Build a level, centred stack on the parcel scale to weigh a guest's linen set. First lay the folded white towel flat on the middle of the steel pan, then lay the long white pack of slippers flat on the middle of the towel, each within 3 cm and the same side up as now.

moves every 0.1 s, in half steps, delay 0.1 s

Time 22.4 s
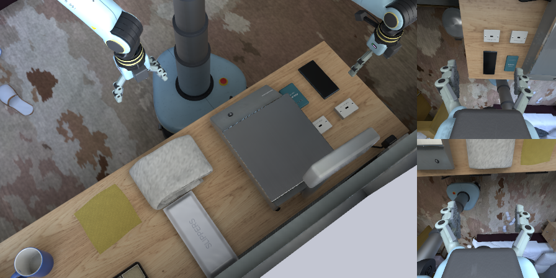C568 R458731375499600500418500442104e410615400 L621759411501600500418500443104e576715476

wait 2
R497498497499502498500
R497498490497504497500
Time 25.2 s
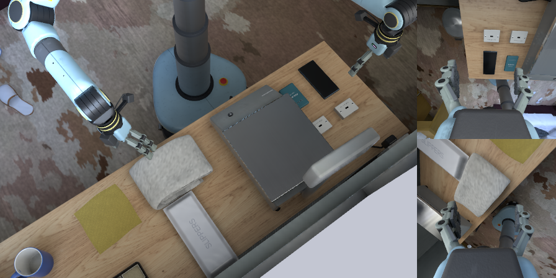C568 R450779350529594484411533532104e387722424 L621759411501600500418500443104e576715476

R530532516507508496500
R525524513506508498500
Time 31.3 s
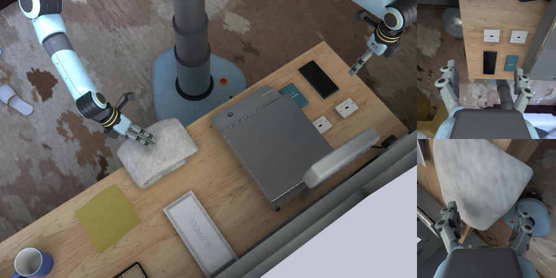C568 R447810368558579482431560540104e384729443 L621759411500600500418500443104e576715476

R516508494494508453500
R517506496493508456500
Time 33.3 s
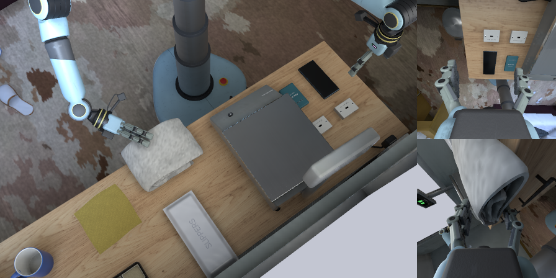C568 R451803368586543472470587539064e385731446 L621759411500600500418500443104e576715476

R517416486500498497490
R521404479500498497490
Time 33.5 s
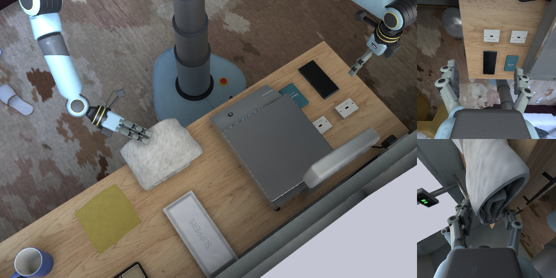C568 R453794367586542473470587539061e380726445 L621759411500600500418500443104e576715476

R523400478499500498490
R521398479499500498490
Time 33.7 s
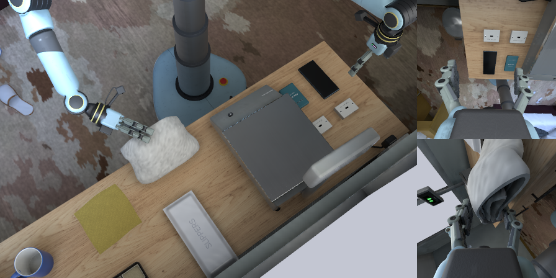C568 R455784364586543472469587539061e375720441 L621759411500600500418500443104e576715476

R521400479499498498490
R521404479
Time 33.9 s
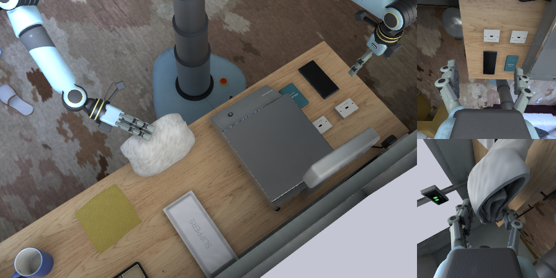C568 R458773362586543473469587539061e370711437 L621759411500600500418500443104e576715476

R523412480
R518430484500500497500
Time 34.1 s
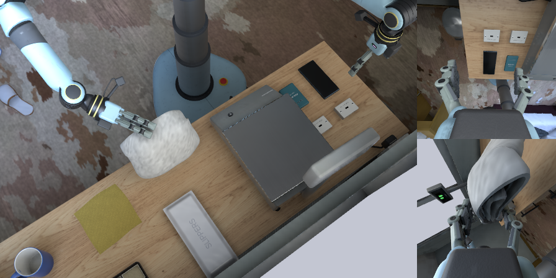C568 R460763360586543473469587539061e367702431 L621759411500600500418500443104e576715476

R512452490
R506474495
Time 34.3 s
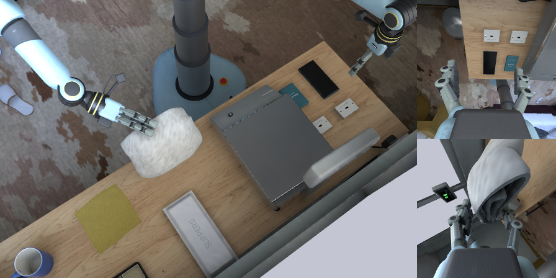C568 R462758359586542473470587539061e366697427 L621759411500600500418500443104e576715476

hold
hold
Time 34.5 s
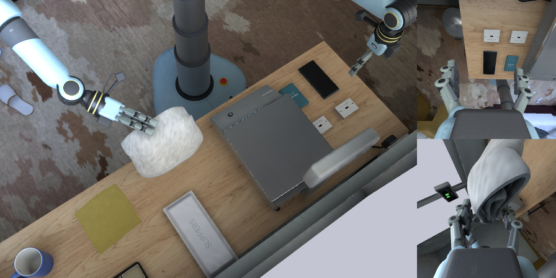C568 R462757358587542473470587539061e366695427 L621759411500600500418500443104e576715476

hold
R523492502
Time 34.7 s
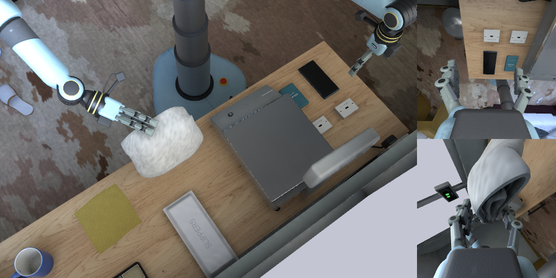C568 R462757358587542473470587539061e366696427 L621759411500600500418500443104e576715476

R547484499499500498500
R568482497
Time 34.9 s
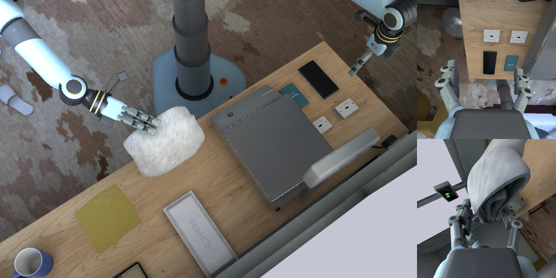C568 R466756358587542473470587539061e368700428 L621759411501600500418500443104e576715476

R580484498
R590488497
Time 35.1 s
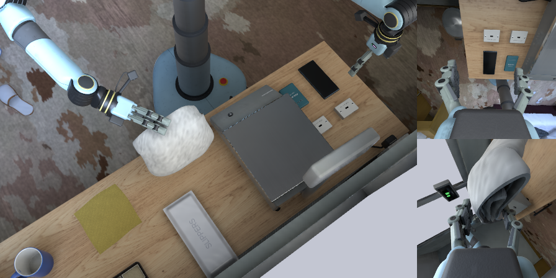C568 R475754358587542473470587538061e373711430 L621759411501600500418500443104e576715476

R601492495
R611496494
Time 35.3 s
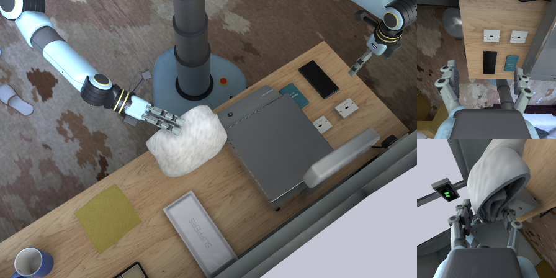C568 R485754357587542473470587538061e383723432 L621759411501600500418500443104e576715476

R615498496
R614498497
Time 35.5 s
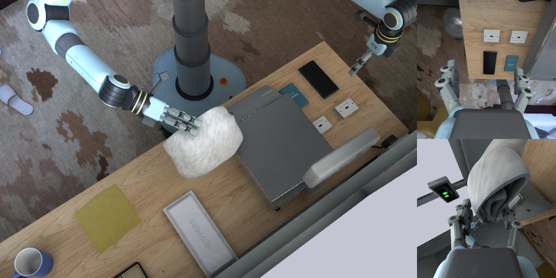C568 R498754356587542472470587538061e397734433 L621759411501600500418500443104e576715476

R614498497
R614498497500502500500
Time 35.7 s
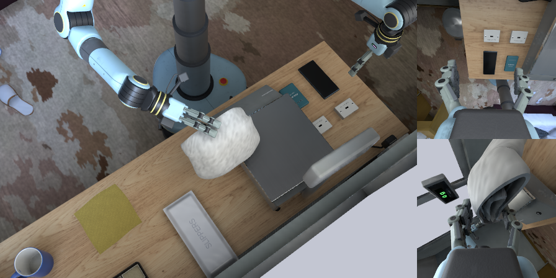C568 R510754355586542472470587538061e413741434 L621759411501600500418500443104e576715476

R614500497
R612498499
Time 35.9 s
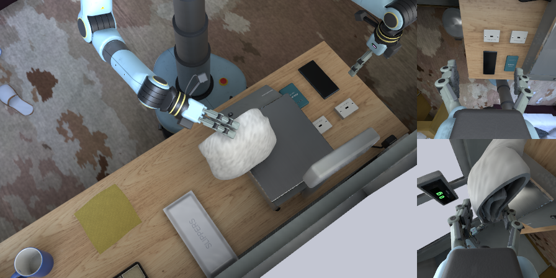C568 R522754354586542471470587539061e428745434 L621759411501600500418500443104e576715476

R612498499
R612500499499500498500
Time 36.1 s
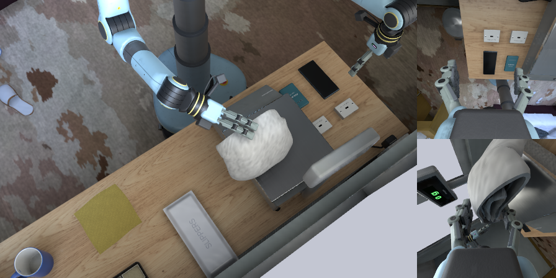C568 R534754354586542471470587539061e441745435 L621759411501600500418500443104e576715476

R614500497
R599510502502500499500
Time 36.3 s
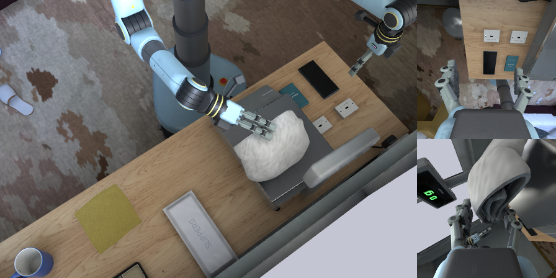C568 R546755353586542471471587539061e453744435 L621759411501600500418500443104e576715476

R567534511507500502500
R531556518511500507500
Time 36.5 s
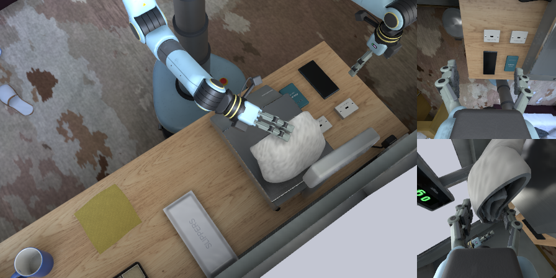C568 R555758354585544472470586542061e460742435 L621760411501600500418500443104e576715476

R501562520512500508500
R485560526513500510500
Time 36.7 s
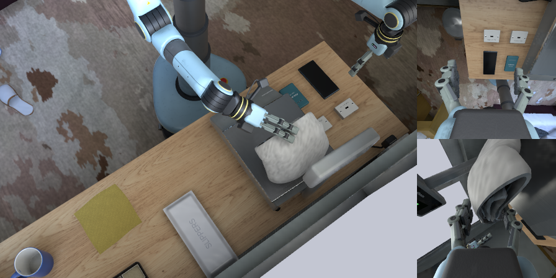C568 R555764356584547474468583545061e462742436 L621759411501600500418500443104e576715476

R478560530515500511500
R478550532513500510500
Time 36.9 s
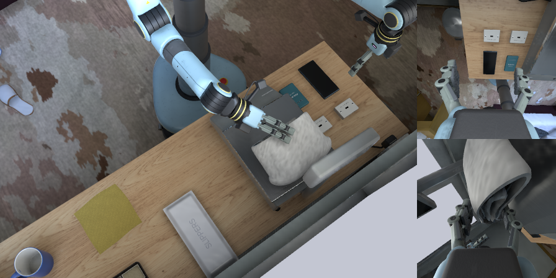C568 R553770359582552476465579550061e460743437 L621759411500600500418500443104e576715476

R476542536515500511500
R476534536515500511500
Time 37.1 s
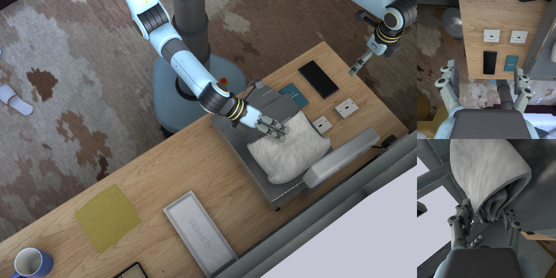C568 R551775363580556479462575554061e459744440 L621759411500600500418500443104e576715476

R477530535513498510500
R482522526510498505523
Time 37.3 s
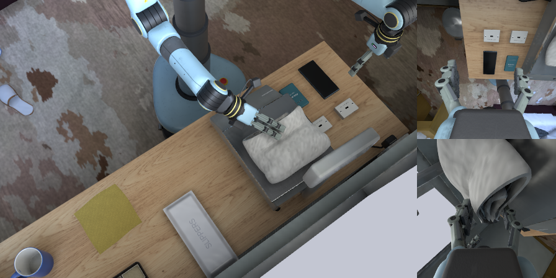C568 R548778366578560482459571557061e458745442 L621759411500600500418500443104e576715476

R490512513505500503500
hold
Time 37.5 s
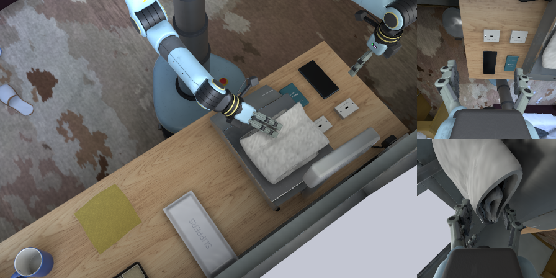C568 R547780368578561483458570559069e457745442 L621759411500600500418500443104e576715476

hold
R500498500
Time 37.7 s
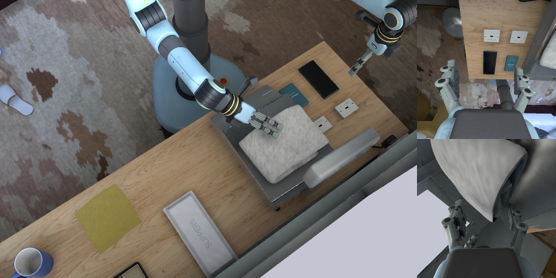C568 R547780368577561483458569559085e457746443 L621759411500600500418500443104e576715476

hold
hold
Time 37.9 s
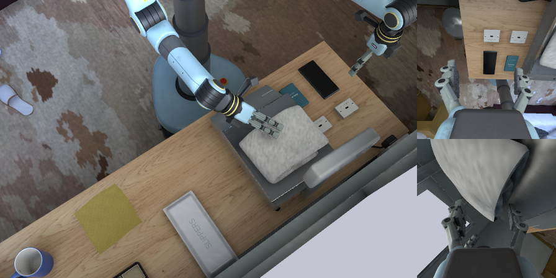C568 R547780368577561483458569559085e457746442 L621759411500600500418500443104e576715476

hold
R489494518
R475488535
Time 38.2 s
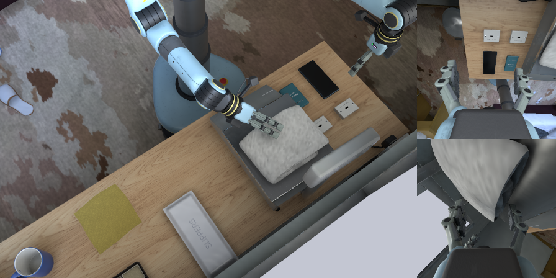C568 R546779369577561483458569559085e456746444 L621760411500600500418500443104e576715476

R465480548 L498496501
R464468550498498501503 L498492501
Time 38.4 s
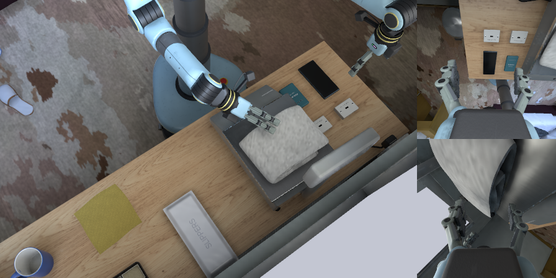C568 R543777374577561483458569559084e453748449 L621759411500600500418500443104e576715476

R455454528492490507500 L500488500
R446442499486482515508 L500486500
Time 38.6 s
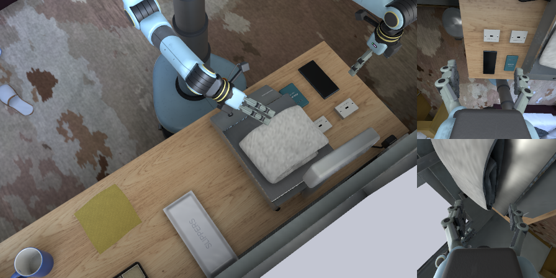C568 R538773378576562483455570556087e450749452 L621758411500600500418500443104e576715476

R443442462480474523500 L500482500
R444446432477470528507 L499478498
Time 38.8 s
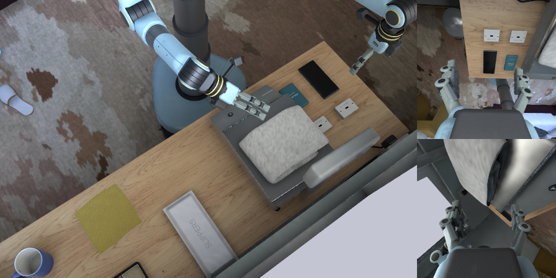C568 R532766375573567485445570546094e447748446 L621757411500600500418500443104e576715476

R444448416474466531500 L500474500
R441450413472466532504 L500472500
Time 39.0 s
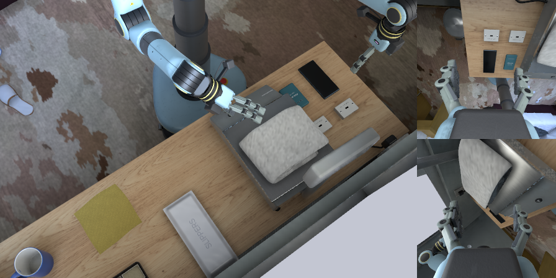C568 R526761366566574487433567532100e445745434 L621754411501600500418500443104e576714475

R439454413471466530500 L500470500
R439458410471466530500 L498468501
